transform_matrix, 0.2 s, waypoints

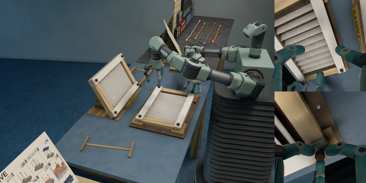R 359 -50 874, 6 -2 -100, -94 -35 -5, 22, tips 0 -20 132, 16 9 132, -16 9 132. L 586 121 1030, 0 1 -100, 100 -4 0, 68, tips 0 42 147, 37 -21 146, -36 -21 146. Base. Camera 381 1732 1886, 17 -85 -50, -98 -19 0
right matrix: 0.349 -0.935 0.058 0.359 -0.936 -0.350 -0.021 -0.050 0.040 -0.047 -0.998 0.874; gripper: 0.022; thumb: 0.000 -0.020 0.132; index: 0.016 0.009 0.132; middle: -0.016 0.009 0.132
left matrix: 0.037 0.999 -0.001 0.586 0.999 -0.037 0.005 0.121 0.005 -0.001 -1.000 1.030; gripper: 0.068; thumb: 0.000 0.042 0.147; index: 0.037 -0.021 0.146; middle: -0.036 -0.021 0.146
base: 0.000 0.000 0.000

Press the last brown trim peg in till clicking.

right matrix: 0.349 -0.937 0.028 0.360 -0.937 -0.350 -0.009 -0.050 0.019 -0.023 -1.000 0.883; gripper: 0.023; thumb: 0.000 -0.020 0.133; index: 0.017 0.010 0.132; middle: -0.017 0.010 0.132
left matrix: 0.037 0.999 -0.001 0.586 0.999 -0.037 0.006 0.121 0.006 -0.001 -1.000 1.031; thumb: 0.000 0.041 0.147
